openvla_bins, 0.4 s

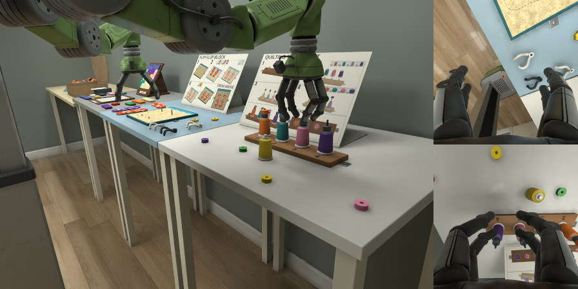R 207 -73 712, 5 94 32, -60 -23 77, 35, tips 19 -25 147, 18 26 147, -18 25 147, -18 -25 147. L -302 -183 1095, 5 95 32, 99 -9 12, 126, tips 18 74 147, 18 -74 147, -18 -74 147, -18 74 147. Base. Camera 297, -5 -95 -32

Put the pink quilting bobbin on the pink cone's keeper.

142 166 67 130 130 128 71 128 128 128 128 128 128 128 128 128 128 128 128 128 128 128 128 128 128 255 128 128 128 128 128 128 128 128 128 128 128 128 128 128 128
